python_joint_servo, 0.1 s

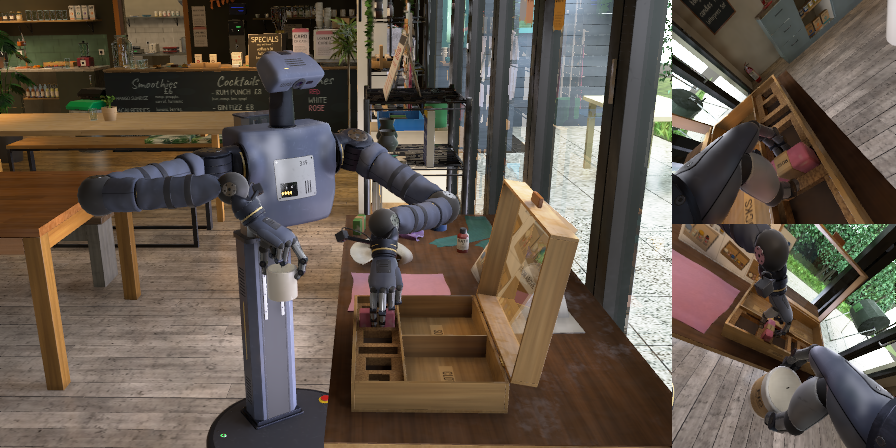R joints 89 75 -85 132 81 -57 18, 429 -208 184, 1 0 -100, 74 67 1, 63, tips 15 8 124, 24 84 125, 6 86 125, -10 43 56, -22 41 51. L joints 64 23 -74 99 44 -69 40, 548 -22 69, 0 0 -100, -83 56 0, 40, tips 15 -19 124, 24 -74 125, 6 -74 125, -10 -40 65, -21 -39 59. Torso joints 681. Base. Camera 1720 -851 743, -81 50 -30, 53 85 -2
right.servo_j([1.548, 1.307, -1.480, 2.305, 1.419, -1.001, 0.318])
right.gripper.move(0.063)
right.move_thumb(0.015, 0.008, 0.124)
right.move_index(0.024, 0.084, 0.125)
right.move_middle(0.006, 0.086, 0.125)
right.move_ring(-0.010, 0.043, 0.056)
right.move_little(-0.022, 0.041, 0.051)
left.servo_j([1.113, 0.397, -1.297, 1.725, 0.766, -1.196, 0.694])
left.gripper.move(0.040)
left.move_thumb(0.015, -0.019, 0.124)
left.move_index(0.024, -0.074, 0.125)
left.move_middle(0.006, -0.074, 0.125)
left.move_ring(-0.010, -0.040, 0.065)
left.move_little(-0.021, -0.039, 0.059)
torso.move(0.681)
base.move(0.000, 0.000, 0.000)

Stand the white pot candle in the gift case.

right.servo_j([1.547, 1.308, -1.481, 2.306, 1.416, -1.000, 0.319])
right.gripper.move(0.048)
right.move_thumb(0.016, 0.025, 0.123)
right.move_index(0.023, 0.076, 0.125)
right.move_middle(0.006, 0.078, 0.124)
right.move_ring(-0.010, 0.042, 0.056)
right.move_little(-0.021, 0.041, 0.051)
left.servo_j([1.136, 0.401, -1.314, 1.733, 0.779, -1.194, 0.709])
left.move_ring(-0.010, -0.040, 0.066)
torso.move(0.683)
base.move(0.000, 0.000, -0.001)
